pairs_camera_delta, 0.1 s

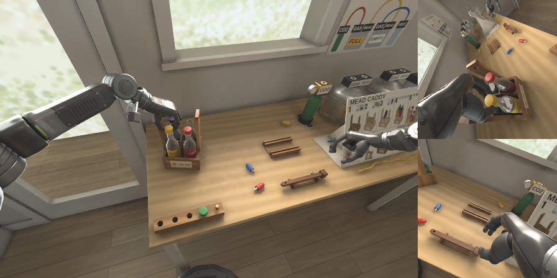R 476 59 645, -33 71 62, -26 -70 67, 36, tips 15 21 124, 24 72 125, 6 72 125, -10 40 66, -21 39 60. L -149 -42 653, -6 59 81, -94 24 -24, 23, tips 15 -28 124, 24 -66 125, 6 -64 125, -10 -43 56, -22 -42 50. Base. Head -5 46. Camera 655, 0 -69 -72

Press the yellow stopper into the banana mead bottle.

R: position x=+0 y=+0 z=+0 grip=+1 thumb thumb_x=+0 thumb_y=+0 thumb_z=+0 index index_x=+0 index_y=+0 index_z=+0 middle middle_x=+0 middle_y=+0 middle_z=+0 little little_x=+0 little_y=+0 little_z=-1 | L: position x=+0 y=+10 z=+10 rotation rx=+0.1 ry=+0.0 rz=+0.0 grip=-15 thumb thumb_x=+2 thumb_y=-15 thumb_z=-4 index index_x=-1 index_y=+7 index_z=-2 middle middle_x=+0 middle_y=+7 middle_z=-3 ring ring_x=+0 ring_y=+0 ring_z=+0 little little_x=+0 little_y=+0 little_z=+0 | base forward=+0 left=+0 turn_left=+0.0
